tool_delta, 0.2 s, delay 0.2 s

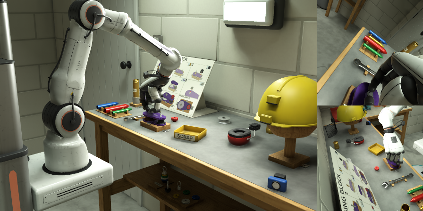R -40 474 1620, 2 100 1, -56 1 83, 2, tips 24 49 154, 26 82 157, 9 64 89, -14 61 79, -31 59 72. Base. Camera 533, 0 26 96, 100 1 0

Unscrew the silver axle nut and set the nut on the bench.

R501502501498502421498t501506497i502492496m500500500r500500500l501500500 B500500500
